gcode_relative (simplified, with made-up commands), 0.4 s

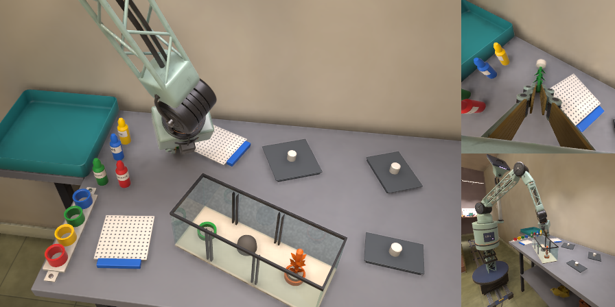R 585 571 844, -23 49 -84, 90 43 0, 12. Base. Camera 830 -215 1653, -9 69 -72, 99 13 0

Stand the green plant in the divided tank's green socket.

G91 G1 X4.9 Y-9.4 Z46.8 A-6.6 B7.6 C-10.6 S6.8
